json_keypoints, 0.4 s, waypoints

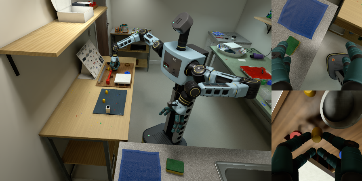R 365 -560 74, 6 7 -100, -97 -24 -8, 19, tips 19 -17 131, 19 18 131, -19 8 128, -19 -9 128. L 402 389 239, 42 -4 -91, -9 -100 0, 112, tips 19 66 131, 19 -66 131, -19 -66 131, -19 66 131. Base. Camera 849 812 886, -38 -70 -60, -89 45 4
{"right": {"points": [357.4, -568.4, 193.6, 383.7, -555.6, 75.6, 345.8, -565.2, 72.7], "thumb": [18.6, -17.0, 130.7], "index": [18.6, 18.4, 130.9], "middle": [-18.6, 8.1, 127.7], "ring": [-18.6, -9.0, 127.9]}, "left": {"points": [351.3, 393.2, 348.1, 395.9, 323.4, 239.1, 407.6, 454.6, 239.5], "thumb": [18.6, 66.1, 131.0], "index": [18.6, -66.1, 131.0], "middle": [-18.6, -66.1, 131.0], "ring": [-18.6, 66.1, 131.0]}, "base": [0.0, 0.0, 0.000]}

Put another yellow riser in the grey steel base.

{"right": {"points": [394.8, -440.8, 227.2, 407.3, -422.5, 108.6, 388.2, -438.3, 106.8], "thumb": [18.6, -11.0, 128.7], "index": [18.6, 8.4, 127.5], "middle": [-18.6, 8.1, 127.2], "ring": [-18.6, -9.8, 127.9]}, "left": {"points": [351.5, 393.7, 347.8, 396.2, 323.8, 238.9, 407.9, 455.0, 239.2]}, "base": [0.1, 0.1, 0.000]}
